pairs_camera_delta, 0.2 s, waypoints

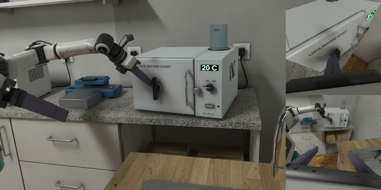R -216 24 591, 39 31 87, 86 20 -46, 128. L 26 -54 1230, 66 54 53, 52 20 -83, 0. Camera 445, -7 -96 -28

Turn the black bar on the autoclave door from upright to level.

R: position x=+0 y=+0 z=+0 | L: position x=+14 y=-9 z=-9 rotation rx=+0.1 ry=+0.1 rz=-0.2 grip=+5
